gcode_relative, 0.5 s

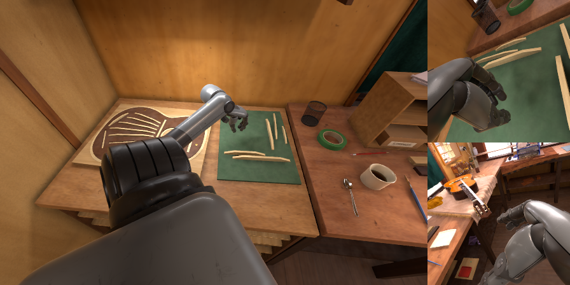R 416 -425 1244, 47 60 -65, 77 -64 -3, 96, tips 17 -13 122, 29 106 123, 6 107 125, -18 107 121. L 441 519 941, 5 0 -100, -100 4 -5, 15, tips 17 -31 124, 25 -62 125, 6 -63 124, -13 -40 66. Base. Head 62 48. Camera 86 70 1477, 31 59 -75, 89 -46 0

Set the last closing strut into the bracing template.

T2 G91 G1 X134.4 Y-51.2 Z-3.5 A0.2 B-0.1 C-20.3 S15.0
